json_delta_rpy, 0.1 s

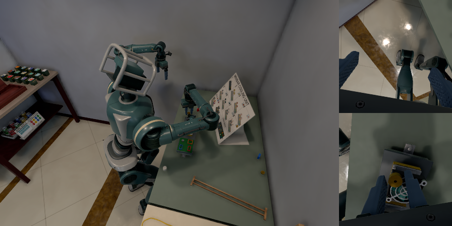R 432 -6 101, 0 -1 -100, 96 -30 0, 28. L 385 288 280, 0 0 -100, 0 -100 0, 110. Base. Camera -154 -761 1011, 35 63 -69, 86 -51 -2

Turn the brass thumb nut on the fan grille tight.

{"right": {"position": {"x": 0.5, "y": -0.6, "z": 0.0}, "rotation": {"roll": -0.1, "pitch": 0.1, "yaw": 11.9}}}
